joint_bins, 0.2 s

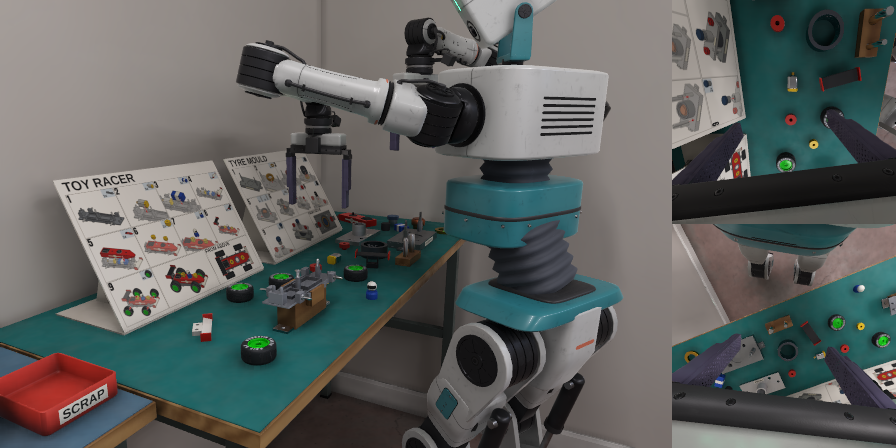R joints 115 6 -79 100 -63 98 -81, 302 41 309, 0 0 -100, 0 100 0, 128. L joints 115 54 -112 112 103 -83 2, 421 250 170, 0 0 -100, -80 -60 0, 128. Torso joints 358. Base. Camera -618 887 392, 81 -54 -22, -55 -83 1

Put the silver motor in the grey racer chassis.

129 128 129 126 129 130 127 255 129 128 129 127 130 126 127 255 115 128 128 128
